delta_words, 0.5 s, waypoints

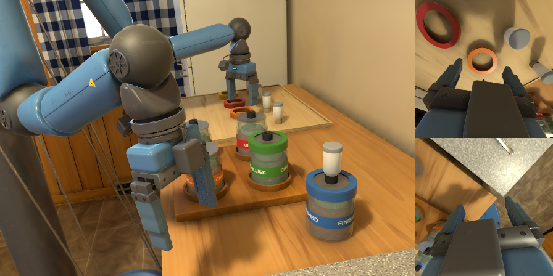R -59 285 394, 12 99 -8, -57 0 -82, 94. L 83 344 1111, -1 100 0, 62 1 -78, 94. Base. Camera 410, -4 39 92, 99 10 0

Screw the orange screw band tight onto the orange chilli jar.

R right 0 L left 6 down 32 near 2 ccw 2 B500500500
